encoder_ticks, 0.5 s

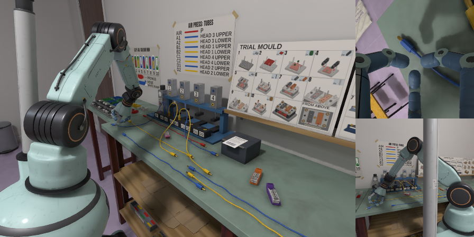R joints -40 37 97 47 38 68, 315 475 29, -24 52 -82, 32 -75 -58, 19, tips 0 -17 132, 16 9 132, -15 9 133. Torso joints 202. Base. Camera -111 -610 438, 60 73 -34, 77 -64 -2
1591,2472,3147,2586,2484,2818,19,0,-17,132,16,9,132,-15,9,133,202,0,0,2048

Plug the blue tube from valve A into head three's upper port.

1566,2510,3123,2610,2460,2824,19,0,-17,132,15,9,133,-15,9,133,202,0,0,2048
